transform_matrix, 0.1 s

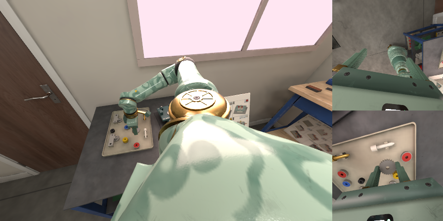R 346 -423 76, 1 1 -100, -43 90 0, 43. L 467 334 424, 0 0 -100, 0 -100 0, 110. Base. Head -74 42. Camera 67 -80 596, 20 -71 -67, -96 -27 0
right matrix: -0.900 -0.435 0.012 0.346 -0.435 0.900 0.011 -0.423 -0.015 0.005 -1.000 0.076; gripper: 0.043
left matrix: 1.000 0.001 0.005 0.467 0.001 -1.000 0.001 0.334 0.005 -0.001 -1.000 0.424; gripper: 0.110
base: 0.000 0.000 0.000
head: -1.300 0.739

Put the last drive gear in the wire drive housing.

right matrix: -0.897 -0.442 0.011 0.338 -0.442 0.897 0.003 -0.446 -0.011 -0.003 -1.000 0.121; gripper: 0.033
left matrix: 1.000 0.001 0.005 0.466 0.001 -1.000 0.001 0.334 0.005 -0.001 -1.000 0.424
